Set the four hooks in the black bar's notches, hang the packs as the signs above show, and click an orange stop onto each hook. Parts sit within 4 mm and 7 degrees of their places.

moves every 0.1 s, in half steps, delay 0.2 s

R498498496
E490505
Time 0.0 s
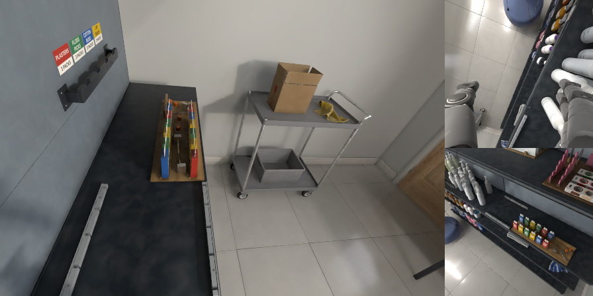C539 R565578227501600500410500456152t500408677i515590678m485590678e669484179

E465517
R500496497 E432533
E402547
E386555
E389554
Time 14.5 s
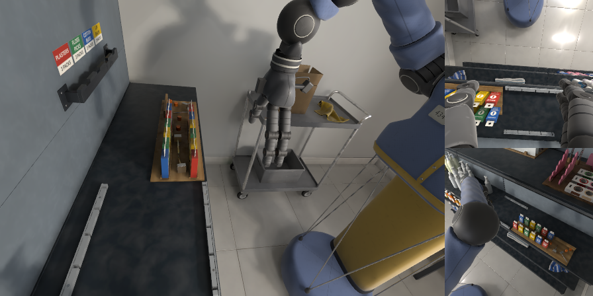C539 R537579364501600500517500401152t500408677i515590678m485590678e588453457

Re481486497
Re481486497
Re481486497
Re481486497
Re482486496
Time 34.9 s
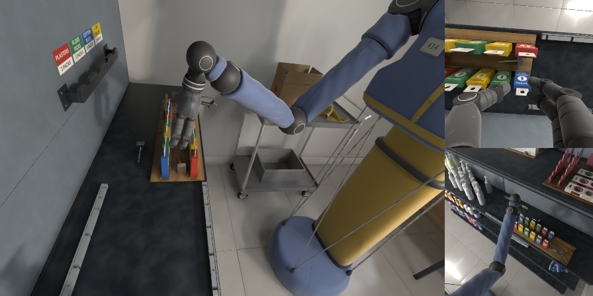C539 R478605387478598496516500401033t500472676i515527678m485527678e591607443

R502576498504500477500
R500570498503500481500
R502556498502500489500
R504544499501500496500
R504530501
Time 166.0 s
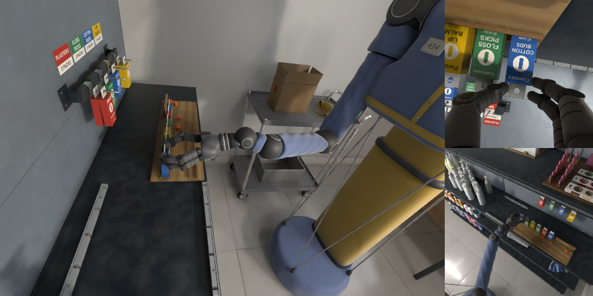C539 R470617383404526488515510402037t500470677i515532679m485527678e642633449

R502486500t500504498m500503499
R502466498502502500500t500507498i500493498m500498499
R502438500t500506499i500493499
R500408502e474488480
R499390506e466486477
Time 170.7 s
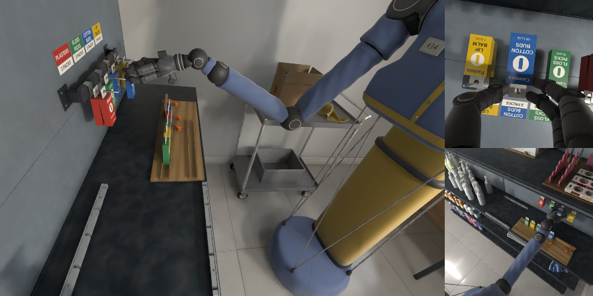C539 R422581451404526487515507401035t500471676i515532678m485525677e601618470

R489496498
hold
hold
hold
R504496497
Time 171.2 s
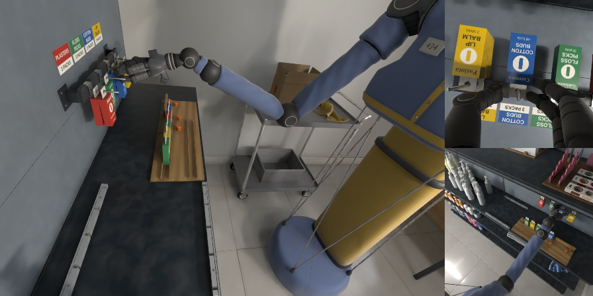C539 R414581450404526487515507401035t500471676i515532678m485525677e596615470

hold
Rt500503499i500494499
Rt500501500i500498500
Rt500499500i500501500m500501500
Rt500498500i500502500m500502500
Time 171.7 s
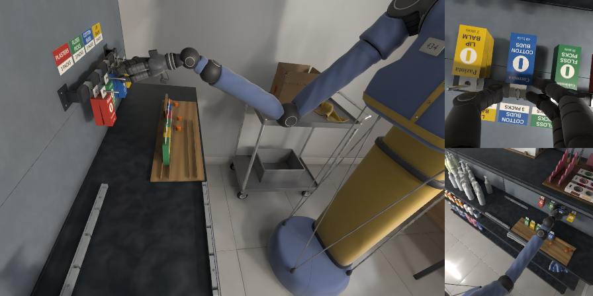C539 R414581450404526487515507401035t500471676i515532678m485525677e596615470

Rt500497500i500503500m500504500
Rt500496500i500504500m500505500
Rt500493500i500505500m500509501
Rt500494500i500502500m500508501
Rm500507501
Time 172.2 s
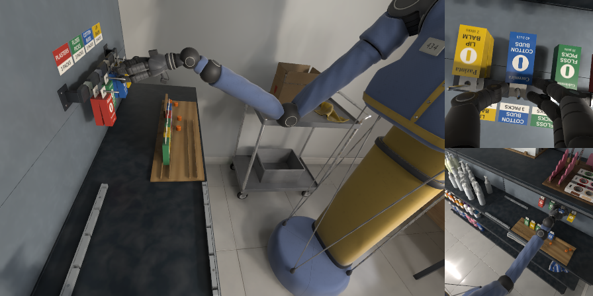C539 R414580450404526487515507401040t500468677i515535678m485527677e596615470

Rt500498500
R510496498
R539494504e524514498
R572494506e549530500
R590494504e561536504
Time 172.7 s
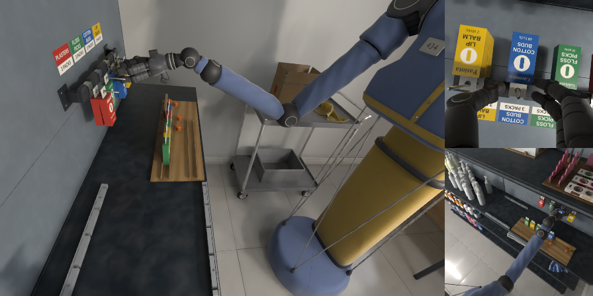C539 R414581450404526487515507401053t500462677i515538678m485537678e597615470

R592500493e565536504
R587514463e567534491
R584528434e570534481
R582534416502500502500e571530474
R581534414e570526472
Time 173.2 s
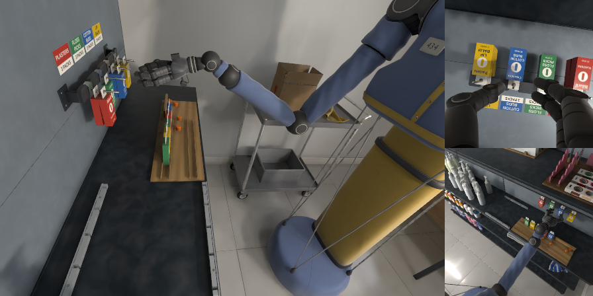C539 R434581450404526487515507401053t500461677i515538678m485537678e614625470

R582532416e570522470
R584532417502500500500e568520469
R583532415e568518467
R582534416502500502500e567514463
R580534416e569512460
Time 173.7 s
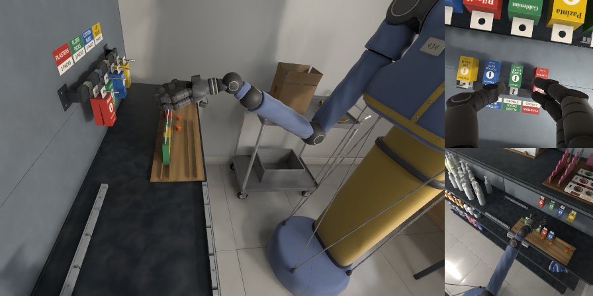C539 R458591427404526487515509402053t500461677i515538678m485537678e634632462

R576538419502500500500e567508461
R559554428
R535568442
R513560466
R497540484
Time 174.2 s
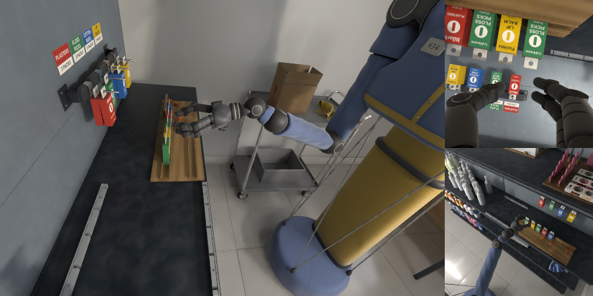C539 R477601407404526488515510402053t500461677i515538678m485537678e653635452

R495518497
R500504498
hold
R504496497
hold
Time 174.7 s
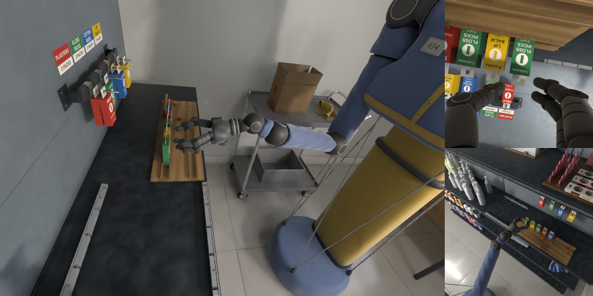C539 R479613401404526488515510402053t500461677i515538678m485537678e656636452

hold
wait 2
R477504496502500502500
R452510494e456492489
R450512492e457492487
R466512491e468494493
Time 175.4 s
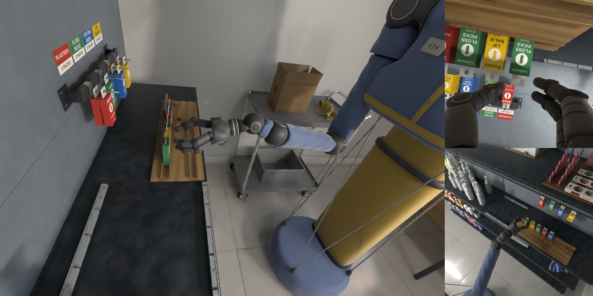C539 R478613401404526488515510402053t500461677i515538678m485537678e654635452

R481508497e480496499
R492504499e488496500
R500502498e492498501
Re494498501
hold
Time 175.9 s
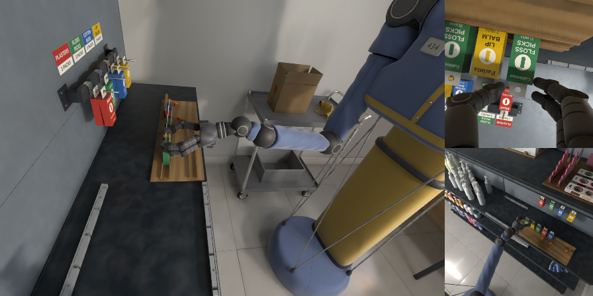C539 R467617399404525488515511402053t500461677i515538678m485537678e647634450

hold
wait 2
Rt500509500i500491500m500492500
Rt500512500i500487500m500488500
Rt500512500i500487500
Rt500501499i500498499
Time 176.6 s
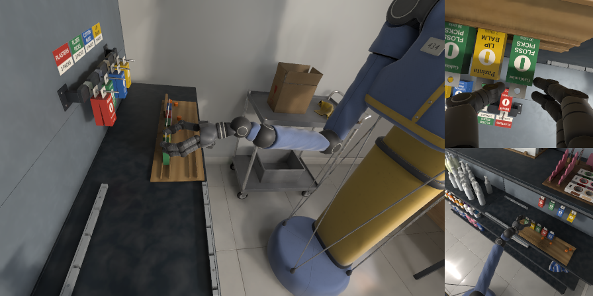C539 R467617399404525488515511402051t500463677i515536678m485536678e647634450

Rt500502499i500496498m500502500
Rt500505497i500494497m500501499
R502486498500502500500t500506498
R504466497t500507498i500493498m500498499
R504438497498500500500t500506499
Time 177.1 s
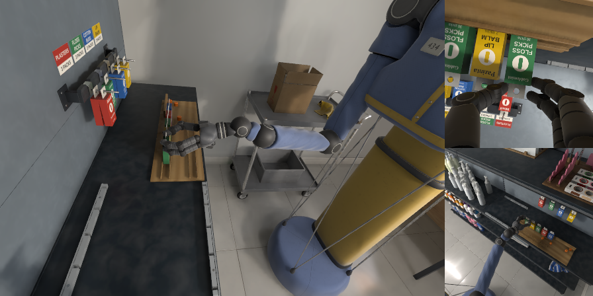C539 R467617399404525488515511402038t500469677i515531678m485527678e647634450

R500408502
R499386504500500500500e458488478
R497382507e451484474
R487392518e445482485
R472406541e438482502
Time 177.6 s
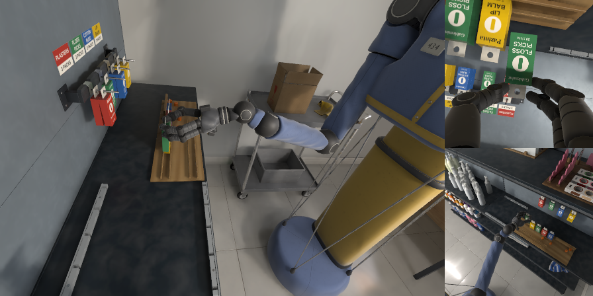C539 R467599400404525488515510402036t500470676i515531678m485526677e642632447

R456432566498500500500e438484520
R444462582496500501500e447488533
R440486589496500501500e455490538
R436496593496500501500e457490537
R433504572e454484526
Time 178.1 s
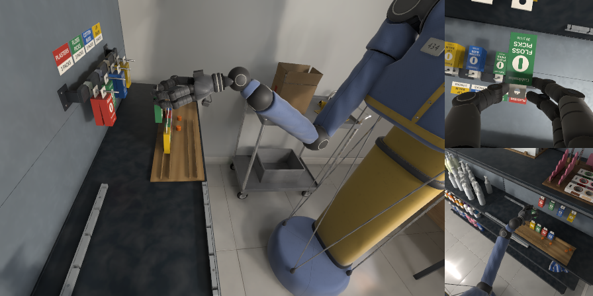C539 R457579413404526488515509401035t500470676i515531678m485526677e627628449

R423508535e443476511
R430508505e445474499
R452502494500500500500
R475498494
hold
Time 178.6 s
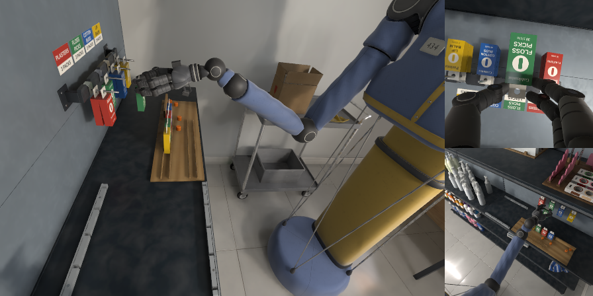C539 R437580428404526487515507401035t500470676i515531678m485526677e614624454

R502496498
hold
R502498498
hold
hold
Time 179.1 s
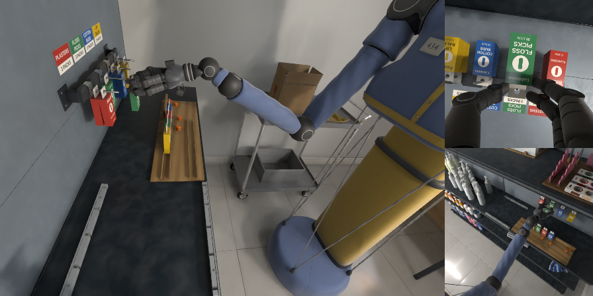C539 R434580428404526488515507401035t500470676i515531678m485526677e611622454

hold
R487496496
R470496493
R466494491
R468496493
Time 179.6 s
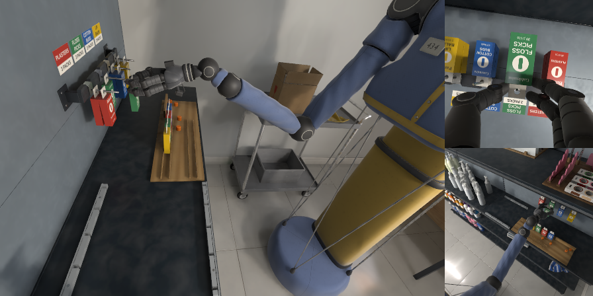C539 R432581428404526488515507401035t500470676i515531678m485526677e610622454

R465496494e466480491
R460494492e462476488
R466496491
R475496494
R489498496
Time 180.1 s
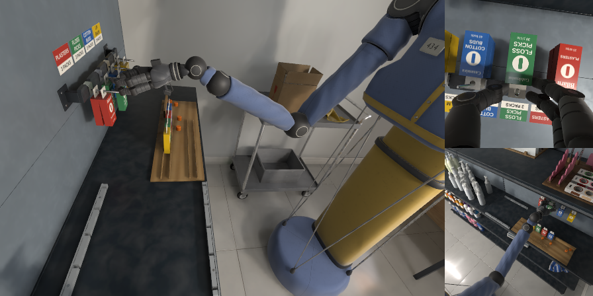C539 R421581426404526488515507401035t500470676i515531678m485526677e602617453

R500496498
hold
hold
hold
Rt500504499i500494499
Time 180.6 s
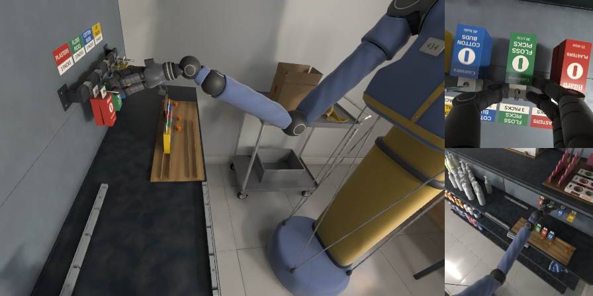C539 R417581425404526488515507401035t500470676i515531678m485526677e599615453

Rt500501500i500498500
Rt500499500i500501500m500501500
Rt500498500i500502500m500502500
Rt500497500i500503500m500504500
Rt500496500i500504500m500505500
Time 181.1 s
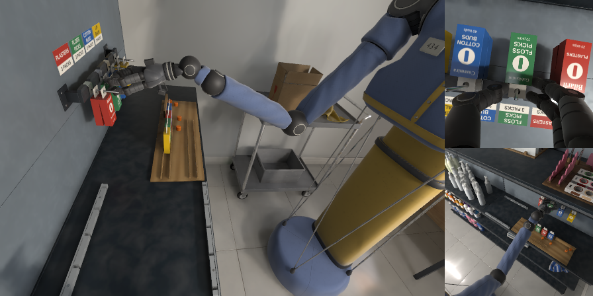C539 R417581425404526488515507401036t500470676i515532679m485526677e599615453

Rt500493500i500505500m500509501
Ri500503500m500508501
hold
hold
R510496498m500502500
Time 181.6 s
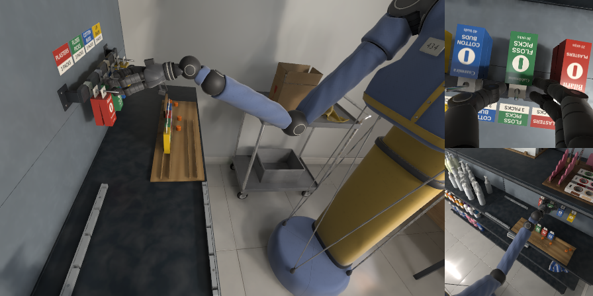C539 R417581425404526488515507401049t500464676i515537679m485533677e599615453

R539494504
R574494508e550532506
R593498509e566538505
R600504504e574540506
R604522491e584540507
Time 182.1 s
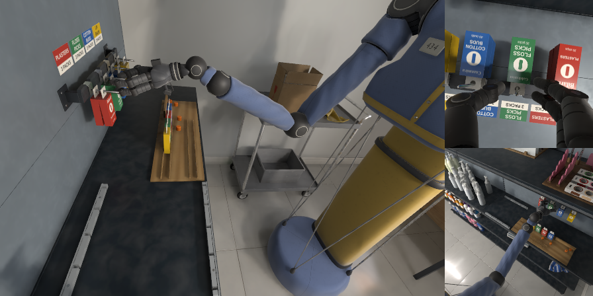C539 R425580426404526487515507401054t500461676i515538679m485537678e605619453

R606544479502500502500e596542505
R609552472504500501500e604540503
R609552472e604536501
R611552472502500502500e608530501
R607556472502500502500e608524501
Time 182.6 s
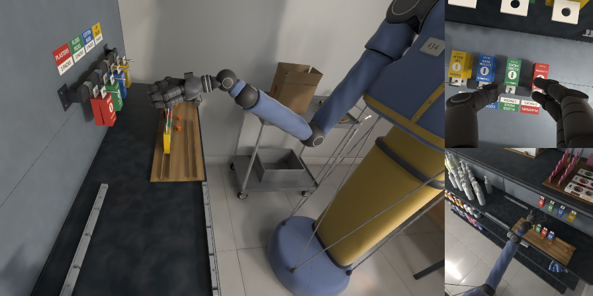C539 R453588424404526488515508401054t500461676i515538679m485537678e630630455

R583570474502500500500e592518503
R557584477502500500500e574512506
R522570486
R501544492
R495518497
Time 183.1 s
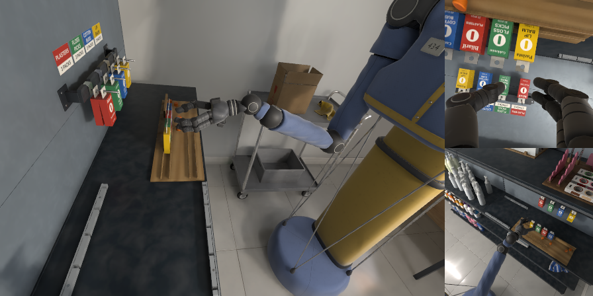C539 R476604418404526488515510402054t500461676i515538679m485537678e656636455

R500506498
hold
hold
R477504496
R452512494
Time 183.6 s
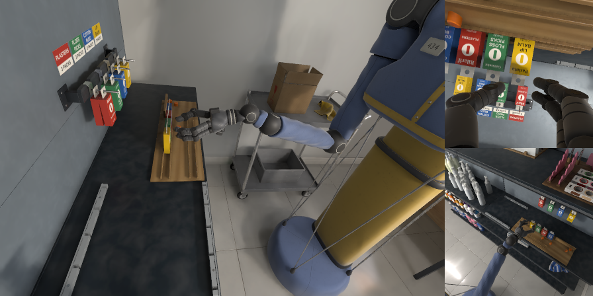C539 R476613417404526488515510402054t500461676i515538679m485538678e658637456

R452514492502500500500
R468514493e470494493
R483508495
R493504495
R498500498
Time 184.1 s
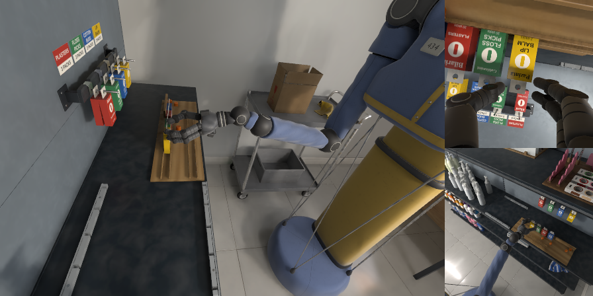C539 R466616416404526488515511402054t500461676i515538679m485538678e650635456

hold
hold
hold
hold
Rt500504500i500495499m500496500
Rt500512500i500487499m500489500
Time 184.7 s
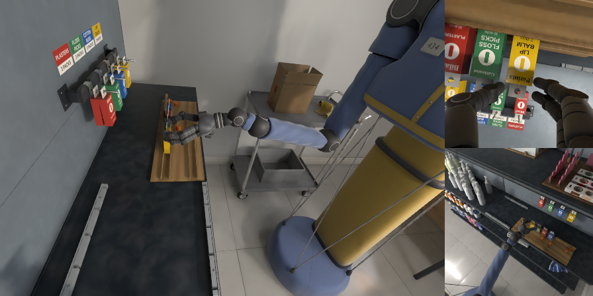C539 R465617415404526488515511402054t500461676i515538679m485538678e649635455

Rm500489500
Rt500512500i500488500m500489500
Rt500501499i500499499m500501500
Rt500503498i500496498m500501499
R502494498t500504497i500494497m500501499
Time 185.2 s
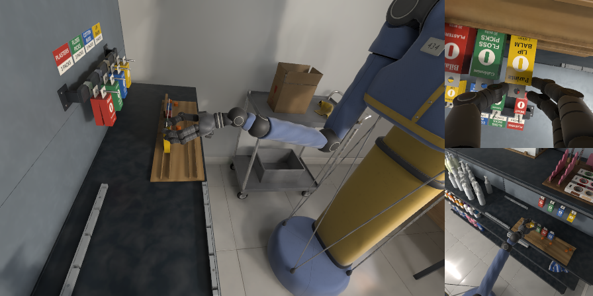C539 R465617415404526488515511402036t500470677i515531679m485526678e649635455

R502474498t500505498
R502450500t500506499i500493499m500498500
R500416502t500505499e474494488
R499390506e461490482
R498380511e451486486
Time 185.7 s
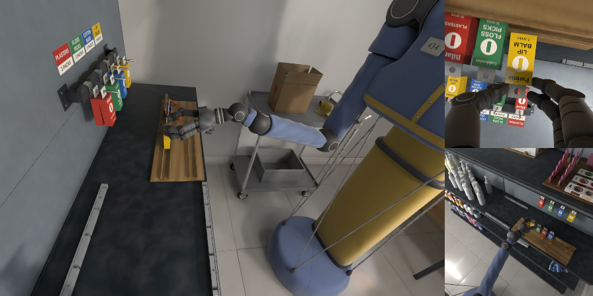C539 R465610416404526488515511402036t500470676i515532678m485527677e647635455

R493382519498502500500e444484495
R483400545e441486512
R472422576e444488527
R463456595498500500500e455492538
R459482606e464492542
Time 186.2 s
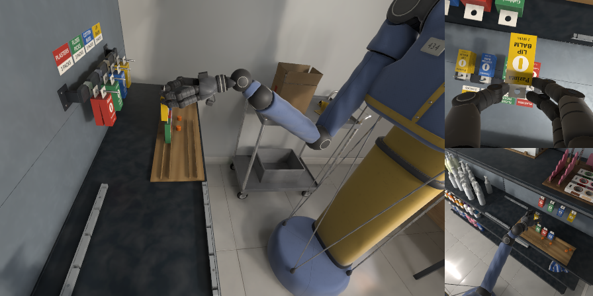C539 R461582424404526489514510402036t500470676i515532678m485526677e635631453

R459492608e467492544
R459494610498500500500e465490544
R459496610e460488543
R457496610498498500500e456486544
R459498608e454482544
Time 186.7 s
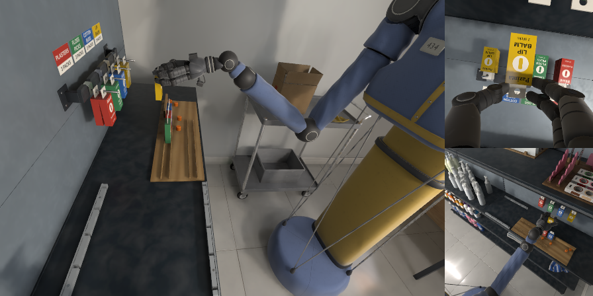C539 R449578453404526488514508401036t500470676i515532678m485526677e624629464

R456502602498500500500e452480544
R438506569e445474533
R426508530e438470520
R440504504e451474508
R463498494i500492498
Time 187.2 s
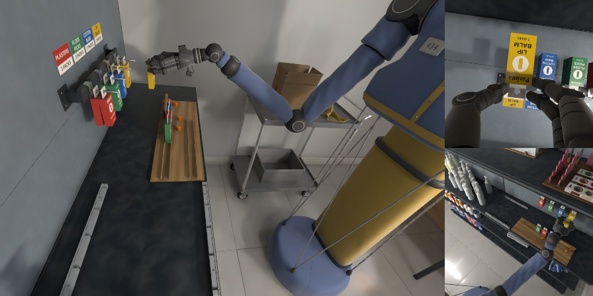C539 R434580477404525487515507401036t500470676i515532678m485526677e612624475

R485496494
R497494496
hold
hold
hold
